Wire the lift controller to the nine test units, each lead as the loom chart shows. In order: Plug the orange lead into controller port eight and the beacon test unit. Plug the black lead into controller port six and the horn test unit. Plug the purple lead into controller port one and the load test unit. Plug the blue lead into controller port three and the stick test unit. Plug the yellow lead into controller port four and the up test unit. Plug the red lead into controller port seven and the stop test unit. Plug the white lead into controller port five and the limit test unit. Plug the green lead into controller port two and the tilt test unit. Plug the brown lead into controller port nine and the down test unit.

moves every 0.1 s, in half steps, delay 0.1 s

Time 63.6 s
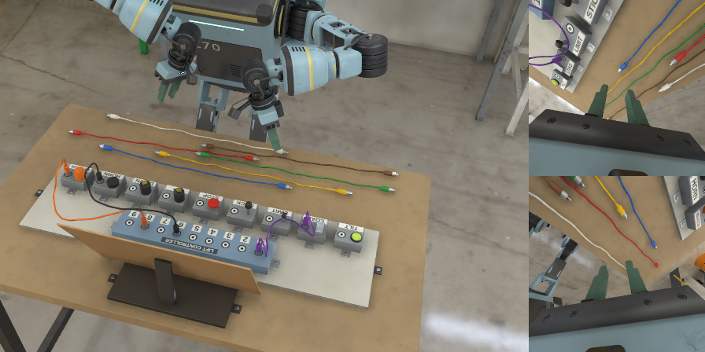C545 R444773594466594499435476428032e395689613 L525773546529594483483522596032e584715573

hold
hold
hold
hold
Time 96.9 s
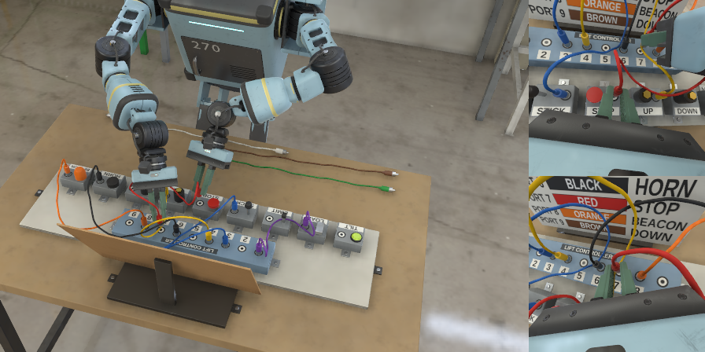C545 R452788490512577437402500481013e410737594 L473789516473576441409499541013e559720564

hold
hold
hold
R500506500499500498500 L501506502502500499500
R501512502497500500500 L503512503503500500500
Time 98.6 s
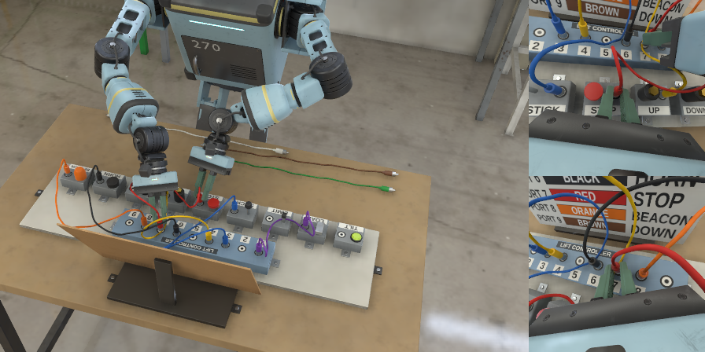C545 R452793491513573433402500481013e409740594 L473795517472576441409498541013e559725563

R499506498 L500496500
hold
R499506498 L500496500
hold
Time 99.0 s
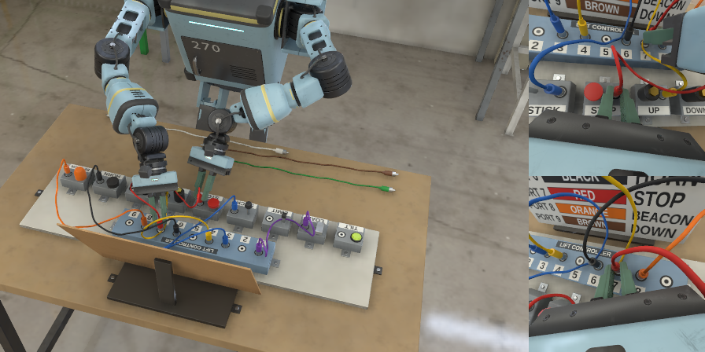C545 R452792491513575435402500481013e409739594 L473795517473577443409498541013e559724563

hold
hold
R497500500
R497490500
R499478498
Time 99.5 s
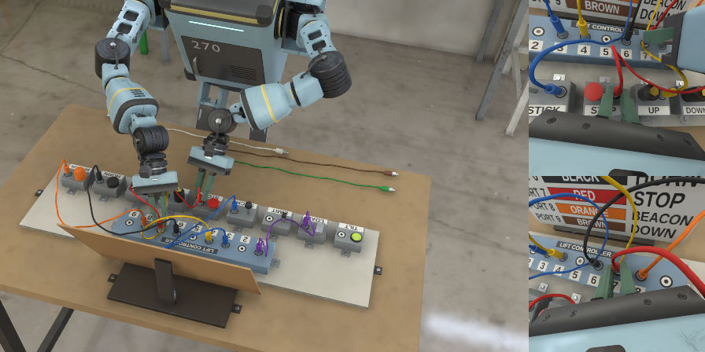C545 R452792491513576436402500481013e409739594 L473795517473577443409498541013e559723563

R499466498
R500464500
R501460502
R501464502
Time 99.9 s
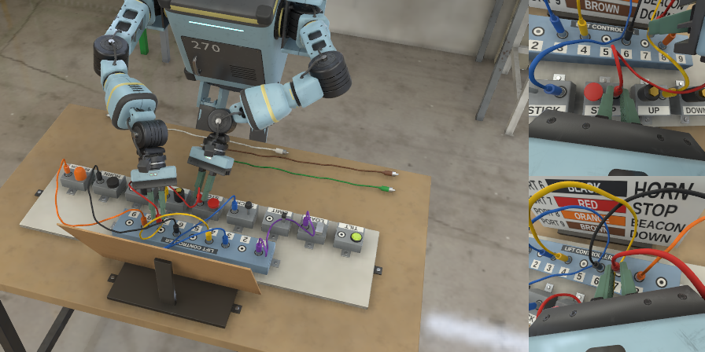C545 R452785490512575435402500481013e409735594 L473795517473578443409498541013e559723563

R502472499
R504484499
R504492499
R503496500
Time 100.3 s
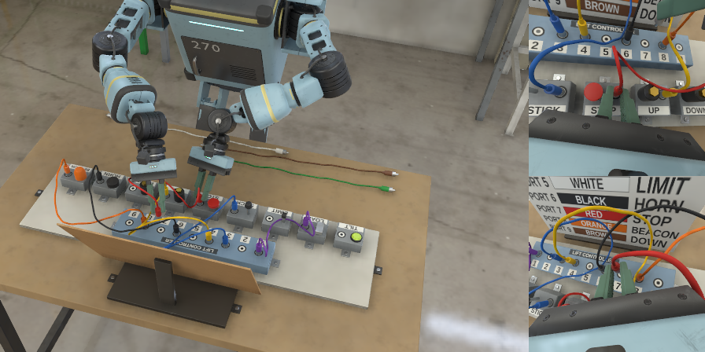C545 R452780490512576436402500481013e409733594 L473795517473578443409498541013e559723563

hold
R501500502500498500500
hold
hold
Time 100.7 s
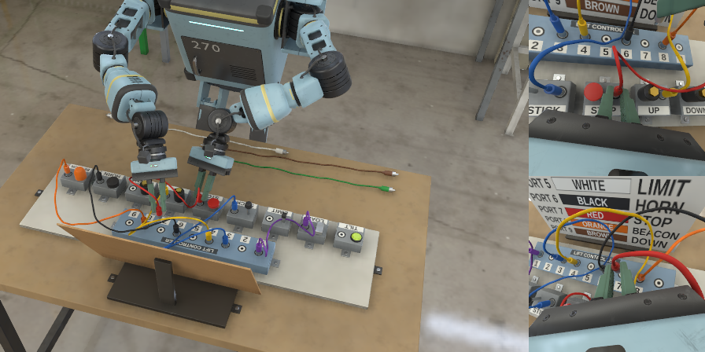C545 R453780490513576436402500481013e409733594 L473795517473578443409498541013e559723563

hold
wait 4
R498512501
R497524503498500501500
R497532503e497510500
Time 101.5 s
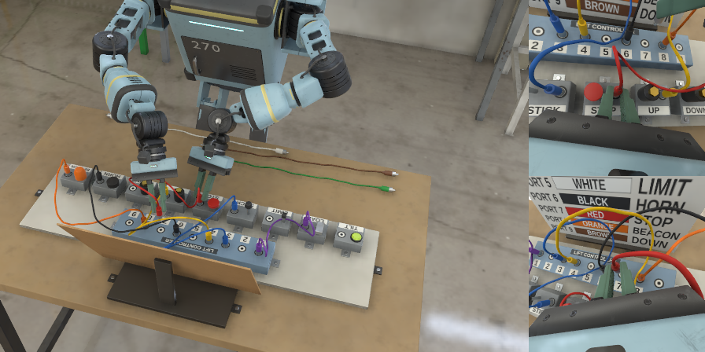C545 R452782490513576436402500481013e409735594 L473795517473578443409498541013e559723563

R498532501e500510500
R498528501e500512503
R497524503e498512501
R497520503
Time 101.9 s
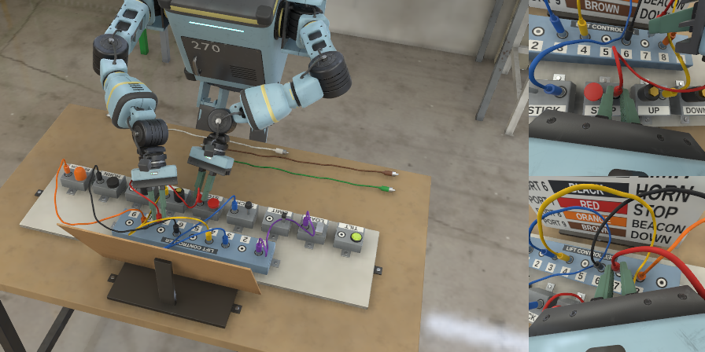C545 R452788490512575435402499480013e409737594 L473795517473578443409498541013e559723563

R498518501
R500514500
R501514502
R500516503
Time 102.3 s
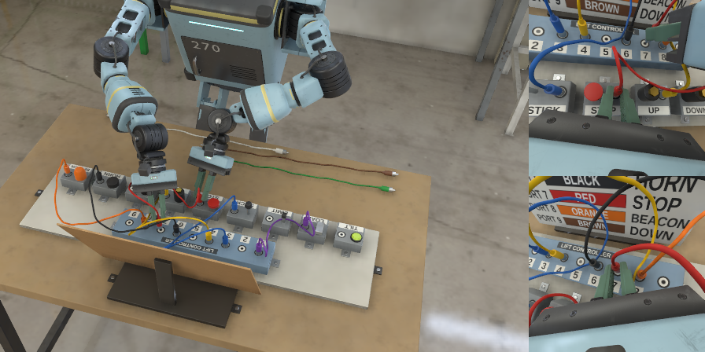C545 R452792491513575435402499480013e409739594 L473795517473578443409498541013e559723563

R497522503
R497528503
R497532503
R497532503
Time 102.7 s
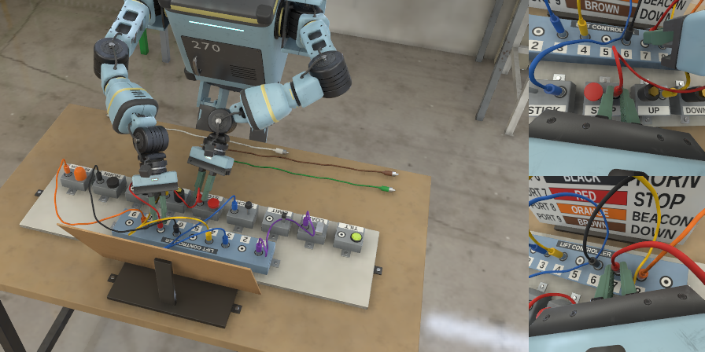C545 R452793491513574434402500480013e409740594 L473795517473577443409498541013e559723563

hold
R497512503
R497500500
R497498500
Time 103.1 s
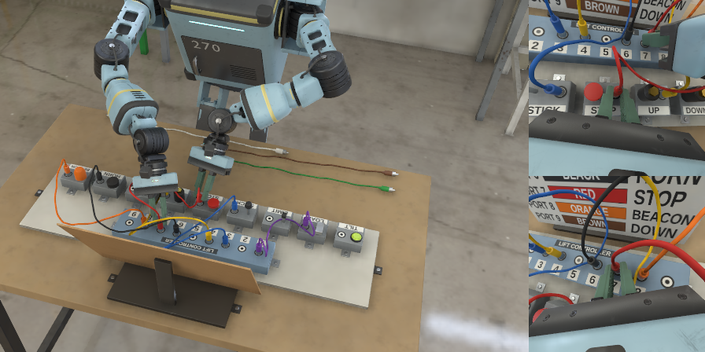C545 R452794491513574434402499480013e409740594 L473795517473577443409498541013e559723563

hold
hold
R498498501500502500510 L500496500500500500510
hold
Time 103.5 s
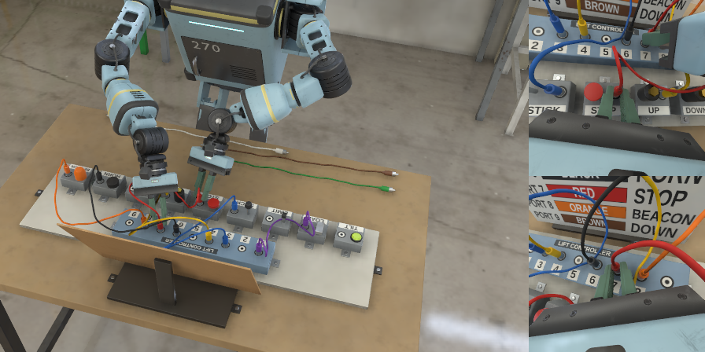C545 R452794491513575435402500481020e409740594 L473795517473578443409498541014e559723563

R498498501
hold
R500488513 L504494505
R501466538e452460509 L509474513
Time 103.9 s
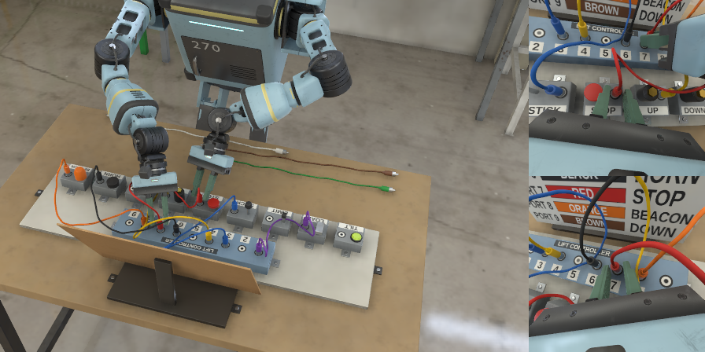C545 R452793491512575435402500481023e408739594 L473794517473577443409498541023e559723563

R500444565 L512454524
R497432586 L517446535
R492430599501498502500 L525444539500502497500e530458514
R486434604505496503500 L529448541503504495500
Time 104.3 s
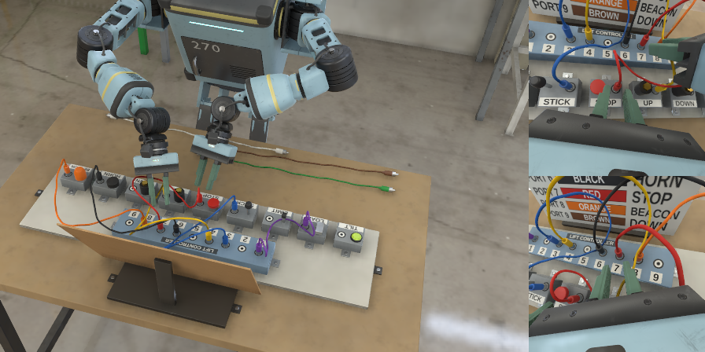C545 R451781506512575435402499481023e391727600 L476785522472577443409498541023e565716566

R481442611512492508500e433440544 L533452545507508489500
R475448613517488514500e444438545 L537456550510514481500
R468456614522486520500e454440542 L541462552514518473500
R462464613527482522500 L544470555515522469500
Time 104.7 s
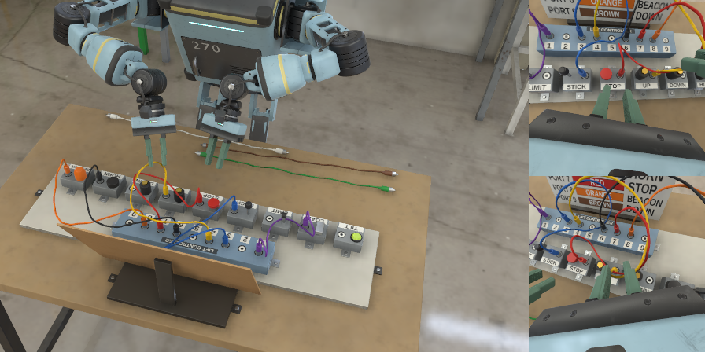C545 R446770529510581442403493475023e379714609 L484774532477583449413506549023e572706570

R456472616529480525500 L546476558517524465500
R452480617532478528500e467458544 L550480559520526462500
R450488614534476531509 L552486558520528459509
R447494608536476533500 L552492558520530459500
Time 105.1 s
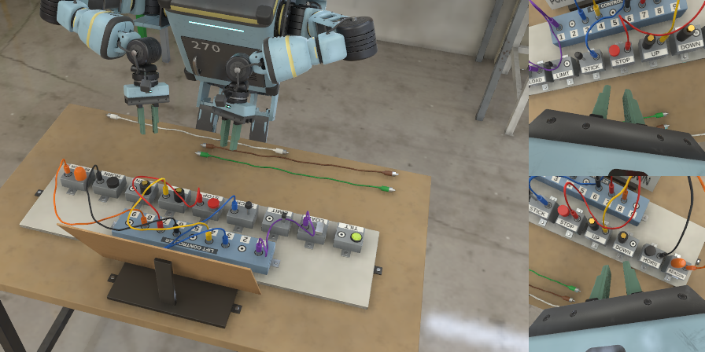C545 R437764554500592460411482459024e371706618 L495769545491592462427520565023e575700574

R446502603537476531500 L552498558522530458500e494478508
R446506601537476531500 L552502555522530458500e488476508
R445512596537476531500 L550506552521530456500
R446518591536476533500 L550512552521532456500
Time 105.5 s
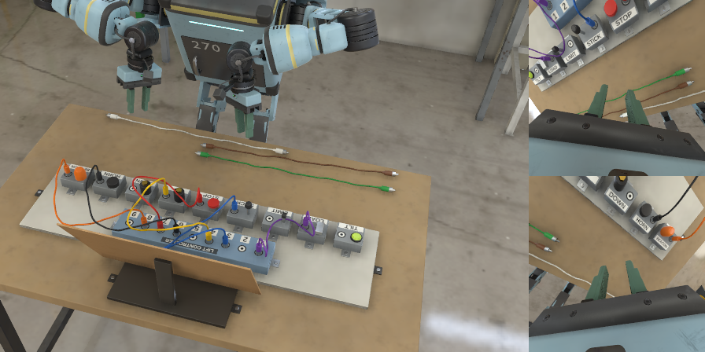C545 R425765575483597483425476439032e368703623 L506769557513596475451528583032e573696576

R446522585536476533500 L547516549521530456500
R448526584537476531500e498496504 L546522548521530456500
R447532579537476531500 L546526548521530456500
R448536575534476531500 L544528546520530459500
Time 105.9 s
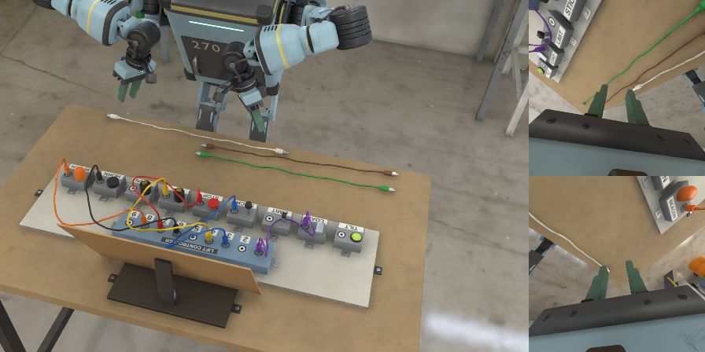C545 R414770593461592502442478421032e367703625 L516773567539591483481526595032e566696573

R450542571534476531500 L543536542520530459500e450510485
R452550567536476533500 L542544540521530456500
R454560563534476531500 L538554539519530458500
R458572556534476531500e524548454 L534566534519528460500
